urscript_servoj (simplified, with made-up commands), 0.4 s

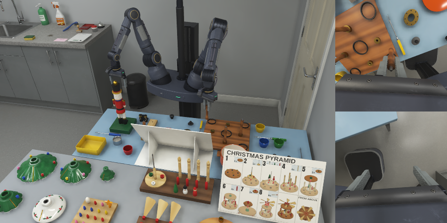R joints 10 2 -23 127 -24 42 -17, 271 -380 891, 0 0 -100, 0 -100 0, 110. L joints 3 10 -17 114 -20 50 156, 362 346 918, 0 -1 -100, -29 -96 1, 17. Torso joints 478. Base. Camera 1704 822 1902, -71 -40 -58, -45 89 -6
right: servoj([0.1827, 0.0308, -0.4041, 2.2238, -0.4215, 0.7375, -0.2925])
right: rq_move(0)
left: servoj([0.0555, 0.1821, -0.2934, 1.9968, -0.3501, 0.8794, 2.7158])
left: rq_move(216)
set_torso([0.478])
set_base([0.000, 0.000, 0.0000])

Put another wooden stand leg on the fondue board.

right: servoj([0.1824, 0.0305, -0.4040, 2.2241, -0.4225, 0.7371, -0.2915])
left: servoj([0.2228, 0.1554, -0.4822, 1.9707, -0.2728, 0.8227, 2.9406])
left: rq_move(255)
